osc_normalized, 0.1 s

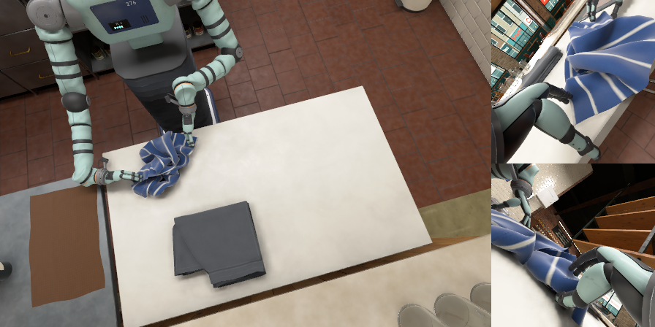R 565 -156 884, 29 75 -60, 21 56 80, 42, tips 13 12 104, 18 66 105, 3 66 105. L 430 86 874, 5 -1 -100, -98 19 -5, 81, tips 12 11 103, 18 -90 104, 3 -90 105. Base. Camera 930 231 1943, -28 4 -96, 25 97 -4

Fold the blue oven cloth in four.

[0.001, 0.001, 0.012, 0.000, 0.000, 0.000, -0.03, 0.000, 0.000, 0.000, 0.000, 0.000, 0.000, 0.000, 0.000, 0.000, 0.000, 0.000, 0.000, 0.000, 0.000, 0.000, -1.00, 0.000, 0.000, 0.000, 0.000, 0.000, 0.000, 0.000, 0.000, 0.000, 0.000, 0.000, 0.000]
